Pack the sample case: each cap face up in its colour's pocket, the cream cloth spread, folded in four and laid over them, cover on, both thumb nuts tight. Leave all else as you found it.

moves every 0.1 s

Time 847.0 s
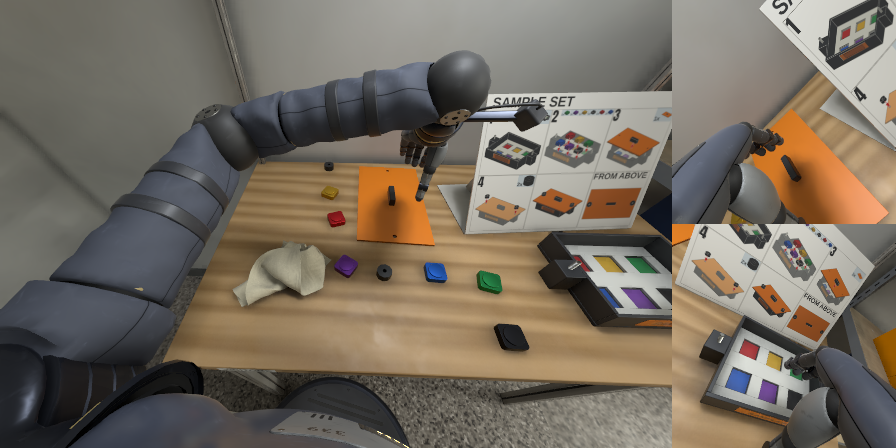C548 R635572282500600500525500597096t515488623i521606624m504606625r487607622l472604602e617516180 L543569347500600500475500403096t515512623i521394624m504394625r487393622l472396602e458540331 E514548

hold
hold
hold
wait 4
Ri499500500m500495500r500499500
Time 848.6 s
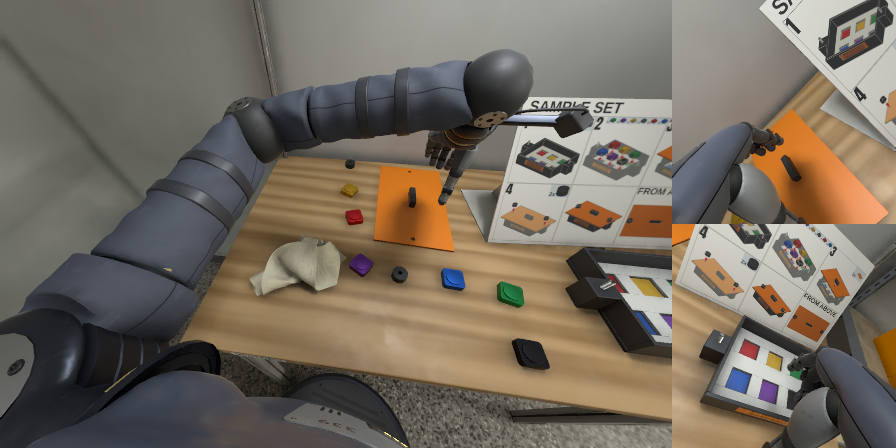C549 R639572269500600500534500594072t515488623i515605624m506544576r490540569l478539563e612516169 L554569343500600500466500406096t515512623i521394624m504394625r487393622l472396602e468540334 E520549

hold
hold
hold
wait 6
Re505512498
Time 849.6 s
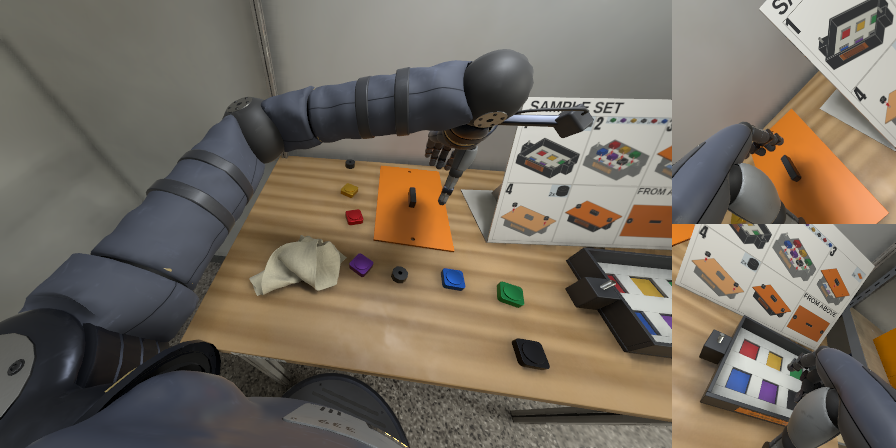C549 R639572269500600500534500594071t515488623i515605624m506543575r490540566l479539560e612516169 L554569343500600500466500406096t515512623i521394624m504394625r487393622l472396602e468540334 E520549

Re509523496
Re510526497
Re509524498
Re508523499
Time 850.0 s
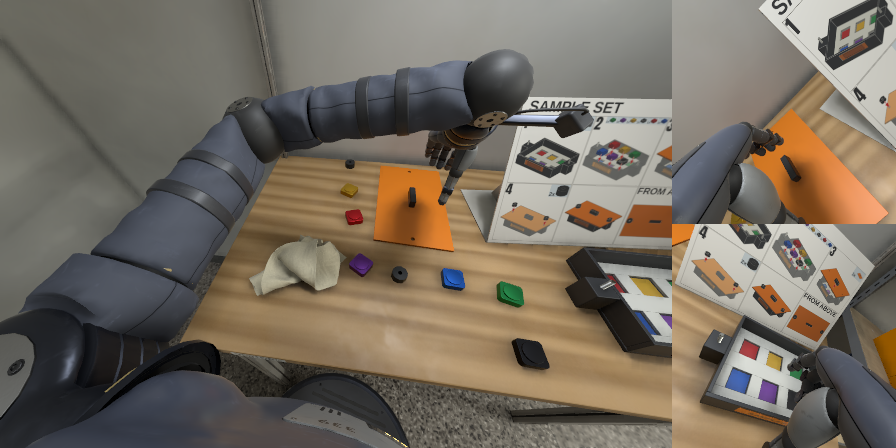C549 R639572269500600500534500594071t515488623i515605624m506543575r490540566l479539560e616526167 L555569343500600500466500406096t515512623i521394624m504394625r487393622l472396602e468540334 E520549

Re507522499
R498500501t500504501i500491502e507520501 L498499500
R491500507500498500500t500512502i500483502e508514505 L491496501
R482500514500495499500i500484501 L482493503
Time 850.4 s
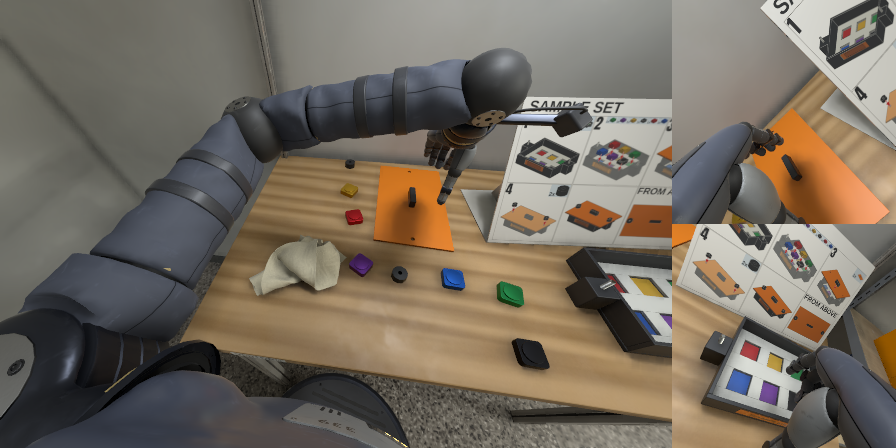C549 R638572270500600501533500594062t515492624i515596626m506543575r490540566l479539560e619534168 L553568343500600500466500406096t515512623i521394624m504394625r487393622l472396602e467539335 E520549

R470501523500491499500t500513500i500489500 L469489507
R460501531500489499500t500509500i500491500 L459485509
R454502536500487498500t500509499i500495500 L452482510
R452502539501486498500t500501500i500501500 L449481510
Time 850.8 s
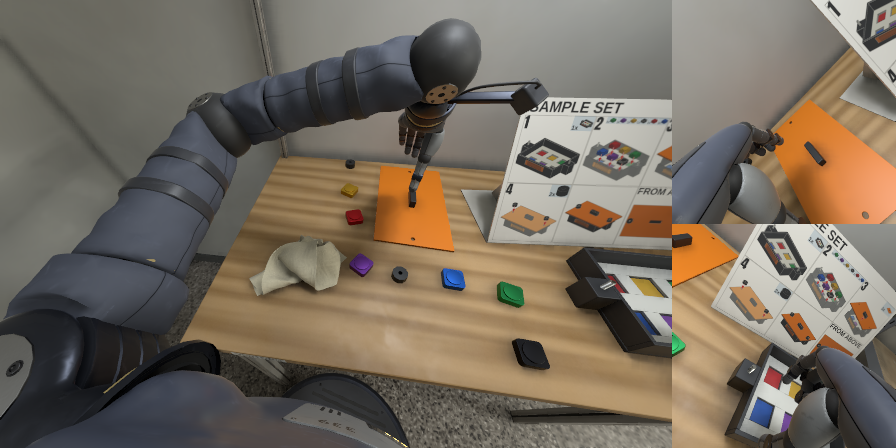C549 R622572282502600501518499598041t515506625i515583626m506543575r490540566l479539560e627540180 L537562346500600500466500406096t515512623i521394624m504394625r487393622l472396602e452539337 E520549

R452503539501486499500t500509500i500491499m500500499r500501499l500500499 L448480510e451494498
R452503539501486499500t500502500i500498500r500501500l501500500 L447480511e451495495
R451502539501486499500t500503500e512535571 L447480511e453496492
R450502539501486499500t500501500r500500501l500500501 L447480510
